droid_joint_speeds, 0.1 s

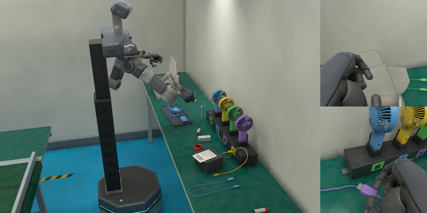R joints 34 56 -106 105 10 -90 133, 482 -81 157, 30 29 -91, 69 -72 0, 5, tips 20 32 107, 18 59 108, 6 45 62, -10 43 56, -22 42 51. L joints -26 -21 80 137 54 -75 -4, 352 350 305, 44 -16 -88, -86 -34 -37, 17, tips 17 -25 106, 17 -70 108, 6 -44 74, -10 -40 66, -22 -39 59. Torso joints 693. Base. Camera -78 -1961 1051, 16 89 -43, 98 -20 -4

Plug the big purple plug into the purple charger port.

[0.62, 0.00, -0.31, 0.41, -0.10, -0.24, 0.16, 1.00, 0.000, 0.000, 0.000, 0.000, 0.000, 0.000, 0.000, 0.000, 0.000, 0.000, 0.000, 0.000, 0.000, 0.000, 0.000, 0.13, -0.03, -0.16, -0.02, 0.00, 0.07, -0.03, 0.82, 0.000, 0.000, 0.000, 0.000, 0.000, 0.000, 0.000, 0.000, 0.000, 0.000, 0.000, 0.000, 0.000, 0.000, 0.000, 0.013, 0.000, 0.000, 0.00]
